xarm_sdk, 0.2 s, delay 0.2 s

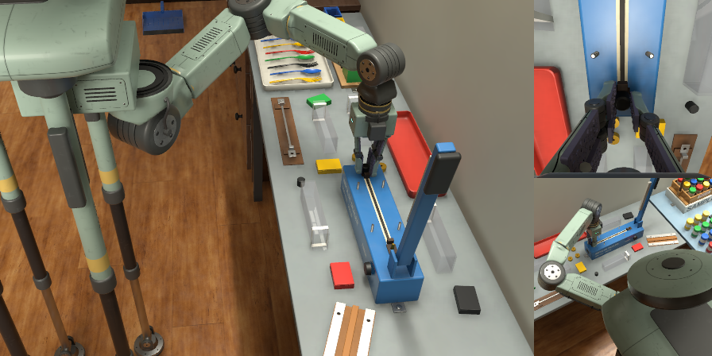R 684 -51 93, 0 0 -100, -100 1 0, 16. Base. Camera 354 -1019 921, 9 75 -66, 99 -11 1
arm.set_servo_cartesian([684.0, -51.0, 92.9, 179.8, -0.1, -90.4])
arm.set_gripper_position(110)
base.move(0.0, 0.0, 0.0)

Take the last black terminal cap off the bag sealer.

arm.set_servo_cartesian([683.9, -51.1, 110.7, 180.0, -0.1, -90.4])
arm.set_gripper_position(56)
base.move(0.0, 0.1, 0.0)
